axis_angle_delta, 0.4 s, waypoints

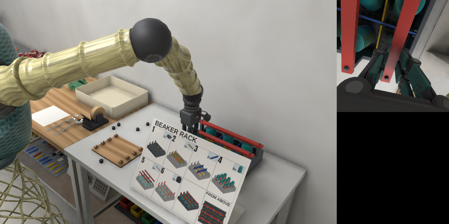R 743 -377 120, 0 0 -100, -97 -24 0, 21. Camera -37 -1252 926, 52 69 -50, 81 -59 2

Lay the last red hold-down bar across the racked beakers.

position: 0.0 0.0 0.0; rotation: 0.26 0.47 -0.85 0.8; gripper: 3.8
